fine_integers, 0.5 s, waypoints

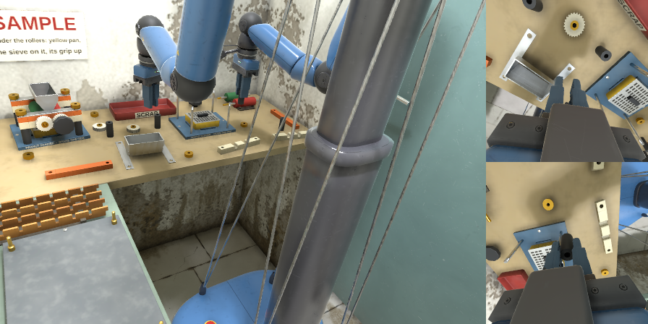R 442 -97 156, 0 0 -100, -100 3 0, 20. L 491 208 128, 0 0 -100, 46 -89 0, 15. Base. Camera -526 539 572, 70 -49 -51, -51 -85 12
44237,-9654,15562,-21863,22551,-9,2023,49094,20846,12769,-30504,-7455,14,1487,0,0,0

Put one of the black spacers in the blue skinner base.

46482,-6734,15872,-22235,22184,0,14,49084,20848,12776,-30508,-7457,14,1487,14,-11,-2
